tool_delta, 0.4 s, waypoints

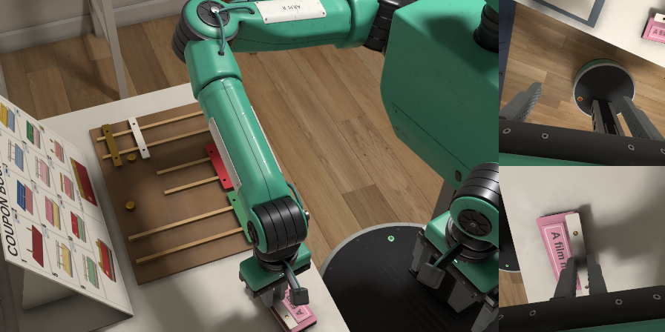R 41 1016 599, 0 100 1, -85 0 -52, 15. L 281 826 492, 0 100 0, -55 0 84, 110. Base. Camera 1059, 0 75 66, 100 0 0

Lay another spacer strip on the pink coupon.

R500500512500500500493 L500500500 B500500500
